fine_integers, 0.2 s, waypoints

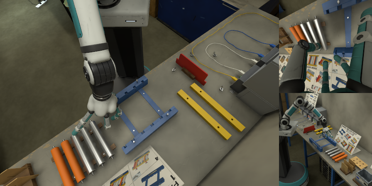R 633 62 206, 28 -20 -94, 45 89 -6, 53, tips 0 -34 146, 113 -37 129, 20 28 146, -20 28 146, -113 -37 129. Camera 759 256 721, -43 -10 -90, -9 99 -7
63291,6221,20599,6337,27370,-1966,5271,0,-3432,14639,11301,-3697,12895,2008,2789,14643,-2006,2792,14643,-11300,-3698,12896

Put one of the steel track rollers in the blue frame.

63998,5589,19797,4153,27914,-2435,5259,0,-3419,14638,11293,-3702,12907,2007,2805,14638,-2005,2807,14638,-11292,-3702,12908
